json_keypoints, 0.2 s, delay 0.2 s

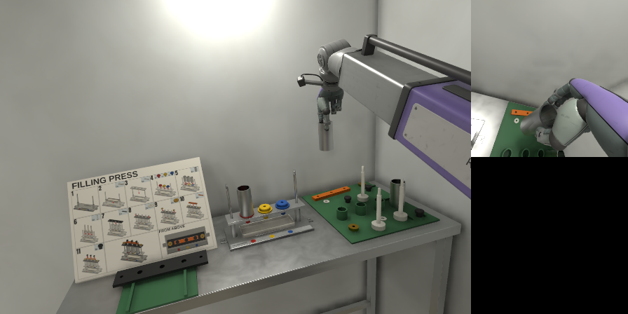R 778 -39 1181, 0 0 -100, 94 -34 0, 37, tips 15 18 122, 24 70 123, 6 70 123, -8 28 64, -17 31 56. Base. Camera 8 356 1366, 95 -12 -29, -16 -98 -14
{"arm": {"points": [778.2, -39.3, 1301.2, 751.5, -29.4, 1181.2, 804.9, -49.1, 1181.2], "thumb": [15.2, 18.4, 122.1], "index": [23.7, 70.4, 122.7], "middle": [6.0, 70.1, 122.6], "ring": [-7.6, 28.3, 64.3], "little": [-16.9, 31.0, 56.4]}, "base": [0.0, 0.0, 0.000]}

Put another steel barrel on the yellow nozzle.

{"arm": {"points": [767.3, 65.4, 1297.2, 747.4, 73.3, 1177.3, 786.9, 58.9, 1177.1], "thumb": [17.0, 41.1, 116.1], "index": [22.9, 60.0, 120.7], "middle": [5.8, 59.9, 119.3], "ring": [-7.7, 28.2, 63.5], "little": [-16.4, 31.1, 57.1]}, "base": [0.0, -0.1, 0.000]}
